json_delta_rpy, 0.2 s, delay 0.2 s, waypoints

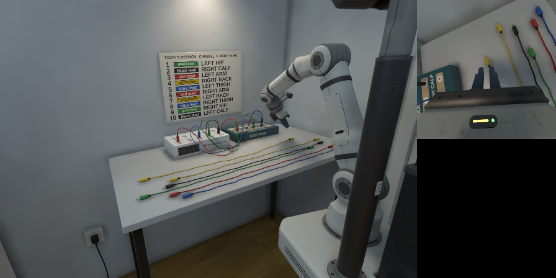R 609 -98 99, 15 -59 -79, -98 -2 -18, 12. Base. Camera -399 573 427, 92 -22 -32, -24 -97 -4

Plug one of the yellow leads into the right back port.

{"arm": {"position": {"x": 0.9, "y": -2.2, "z": -16.9}, "rotation": {"roll": -5.9, "pitch": 3.7, "yaw": 6.3}, "grip": 0.21}, "base": {"forward": 0.7, "left": 0.0, "turn_left": 0.0}}
